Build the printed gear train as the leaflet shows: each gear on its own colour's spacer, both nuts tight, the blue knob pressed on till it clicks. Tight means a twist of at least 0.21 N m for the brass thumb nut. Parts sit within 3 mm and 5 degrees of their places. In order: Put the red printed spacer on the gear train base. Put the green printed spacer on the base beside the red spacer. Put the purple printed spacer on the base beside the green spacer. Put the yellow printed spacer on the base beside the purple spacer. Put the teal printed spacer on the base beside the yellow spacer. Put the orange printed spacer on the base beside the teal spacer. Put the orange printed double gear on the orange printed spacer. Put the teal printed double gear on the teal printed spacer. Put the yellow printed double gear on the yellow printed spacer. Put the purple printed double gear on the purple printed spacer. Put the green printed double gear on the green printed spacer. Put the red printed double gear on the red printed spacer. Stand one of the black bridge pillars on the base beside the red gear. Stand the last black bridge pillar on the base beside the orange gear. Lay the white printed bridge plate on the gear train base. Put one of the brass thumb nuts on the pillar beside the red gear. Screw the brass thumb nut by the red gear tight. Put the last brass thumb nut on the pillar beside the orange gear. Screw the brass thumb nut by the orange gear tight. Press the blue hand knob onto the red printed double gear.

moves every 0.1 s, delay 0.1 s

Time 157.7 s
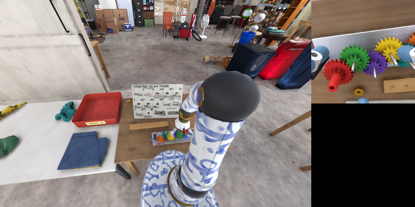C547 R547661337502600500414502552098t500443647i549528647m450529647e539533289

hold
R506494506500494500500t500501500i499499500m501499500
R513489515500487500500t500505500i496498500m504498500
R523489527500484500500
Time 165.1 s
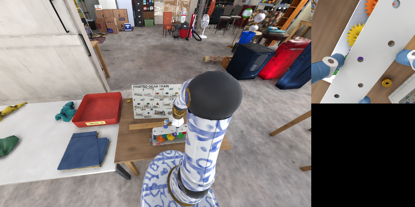C547 R538659342500600500488500599078t500465648i544529647m456529647e533534290

hold
R500501500
R500503500
R500504500499500499500
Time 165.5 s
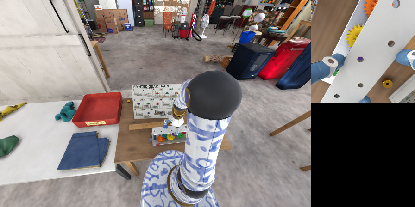C547 R538659342499600500488500599078t500465648i544529647m456529647e533534290

R500504500
R500504500
R501503500
hold
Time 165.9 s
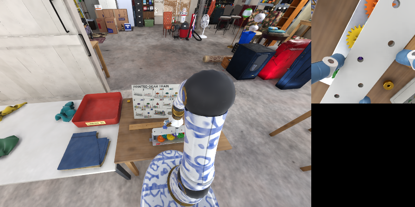C547 R538661342500600499488501599078t500465648i544529647m456529647e532534292

R500501500
R500502500
R500502500
R500501500
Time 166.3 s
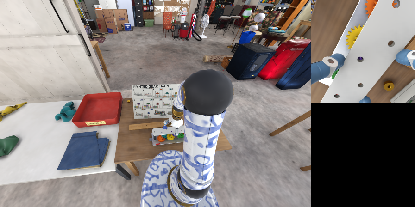C547 R538662342500600499488501599078t500465648i544529647m456529647e532535293

R500501500
R500501500
hold
hold
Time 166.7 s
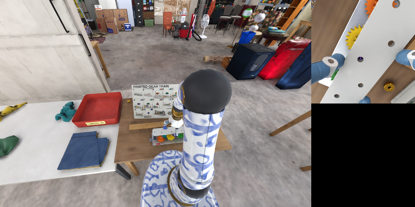C547 R538663342500600499488501599078t500465648i544529647m456529647e532535294

hold
R500501500
R500504499
R500505499
R500505500
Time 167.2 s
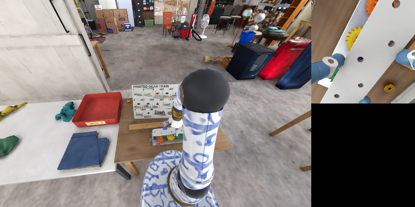C547 R538664342500600499488501599078t500465648i544529647m456529647e531535295

R500504500
R500504500
R500503500
R500502500
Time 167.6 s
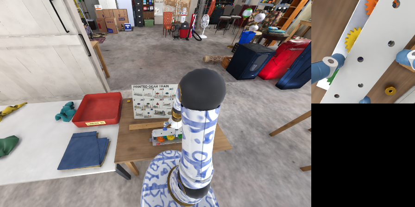C547 R538666342500600499488501599078t500465648i544529647m456529647e531536297

R500502501
R500502502
R500501501
R500500499
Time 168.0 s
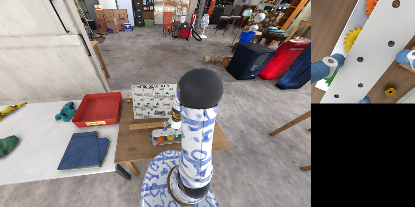C547 R538667342500600499488501599078t500465648i544529647m456528647e531537298

R500501498
R500501498
hold
R500500500
hold
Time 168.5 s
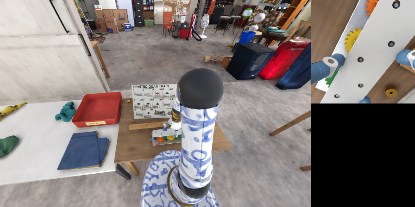C547 R538667342500600499488501599078t500465648i544529647m455529647e531537298

R501500500
R500500500
R499500500
R499500500
R500501500
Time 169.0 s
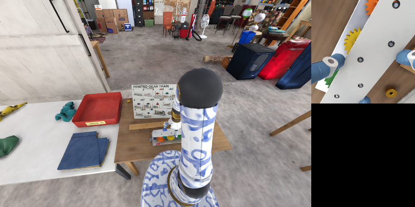C547 R538668342500600499488501599078t500465648i544529647m455529647e530537298

R500502500
R500502500
hold
hold
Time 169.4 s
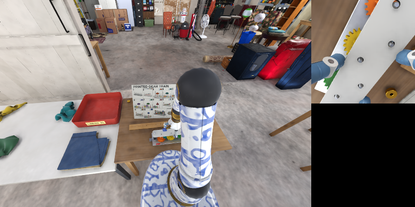C547 R538669342500600499488501599078t500465648i544529647m455529647e530537299

R500500500i500496500
Rt500500501i504498501m497498501
Rt500482504i510502502m490502502
Rt500464502i521509501m479509501
Rt500462498i522511499m478511499
Rt500475496m484509498
Rt500487496i508504498
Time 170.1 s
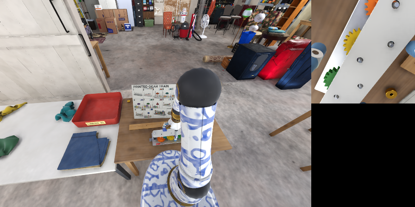C547 R538669342500600499488501599127t500432650i563537648m436537648e530537299

Rt500493498
Rt500495499i501501500
hold
Rt500505500i497498500m503499500
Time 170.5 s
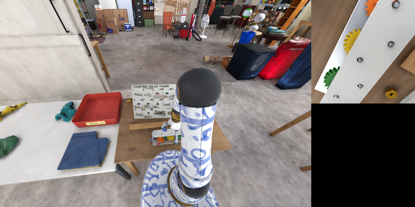C547 R538669342500600499488501599142t500417647i571541646m429541647e530537299

R500497500t500512500i492495500m508496500
R500494500t500512500i490494500m510494500
R501490500t500510500i490495500m509494500
R501487502t500507500i490495500m509494500
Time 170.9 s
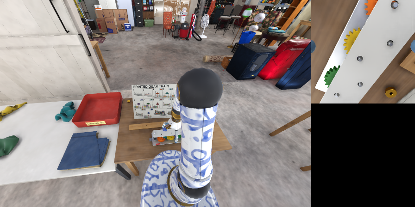C547 R538667342500600499488501599130t500427647i563536647m437537647e531537298

R503487507t500506500i491495500m509495500
R506490513t500505500i491494500m509495500
R508495520t500506500i491494500m509495500
R510498525500499500500t500507500i490494500m510495500
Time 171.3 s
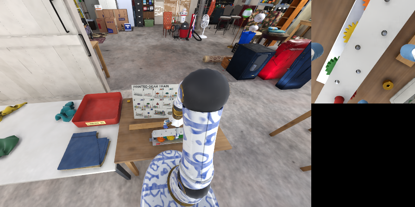C547 R539662345500600499488501599106t500436647i551530647m448530647e532536296

R512500529501491500500t500508500i490495500m510495500e497509519
R514500532501480500500t500508499i490494496m510494498
R515500535500468500500t500508500i490494492m510494494
R516502536500459499500t500508500i490494489m510494490
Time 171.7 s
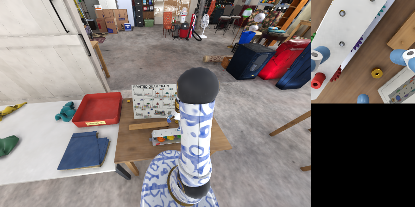C547 R544662357500600499474501596081t500446647i539523646m460524647e531539304

R514512532501455499500t500509498i490494490m511494488
R510523525501454500500t500511492i496498494
R507533517501454500500t500512489i497498497m503498496
R505537511501454500500t500512489i498499499m502499499
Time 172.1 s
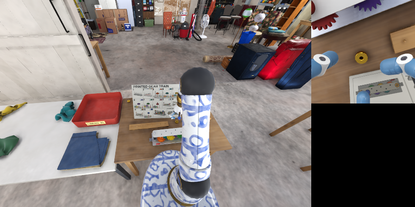C547 R550667370500600499421501562053t500458644i527515634m473516634e537546316

R503535508501454500500t500508497i499499499m503498499
R502530506501454500500t500501502i495497497m506496497
R501522504501454500500t500497501i499500500m500500499
R501515502501457500500t500501497m498501501
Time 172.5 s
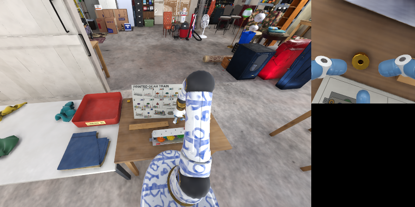C547 R551681374500600499400500498041t500469636i525514632m477513632e544554326

R501507501501473500500t500503496
R500502500t500502498i497498498m503499499
R499500499500499500500t500500499i501500500m499500500
R500500500t500501499
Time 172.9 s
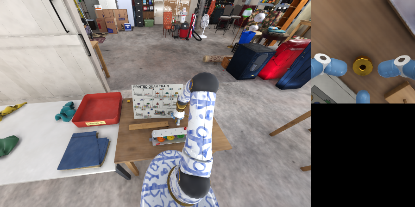C547 R551685375500600500409500458041t500470633i524514632m476514632e549556328

Ri502501501m498501501
Rt500501500
R500505499
R500510499
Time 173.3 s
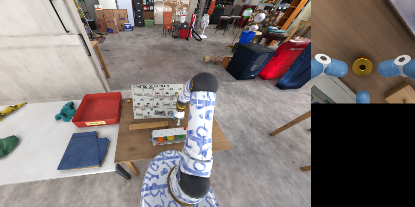C547 R551685375500600500409500458042t500471632i525514632m475514633e549557328

R501513500
R501513501
R500511500
R500508500
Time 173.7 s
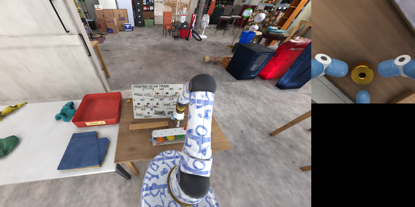C547 R552691375500600500409500458042t500471633i525514632m475514633e550560331

hold
R500501500
hold
hold
R500499500499500500500t500506500i496498500m504498500
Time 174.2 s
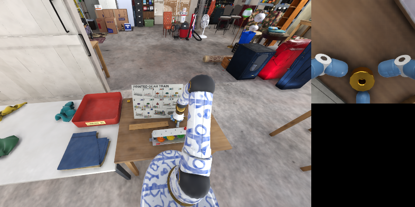C547 R552693375500600500409500458042t500471633i525514632m475514633e550561332

Re497500500
R500499500i496498500m504498500
Rt500503500i496498500m504497500
Ri496498500m504497500
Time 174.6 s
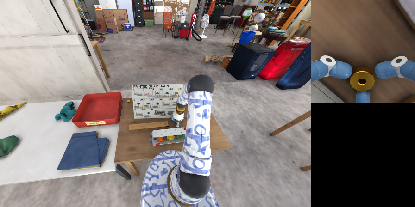C547 R552692375500600499409500458033t500476633i521512632m478513633e549561332

Rt500503500i496498500m504498500
Rt500498500i496497500m501500500
Rt500500499i499499499m502499499
Rt500503498i496498497m505497497
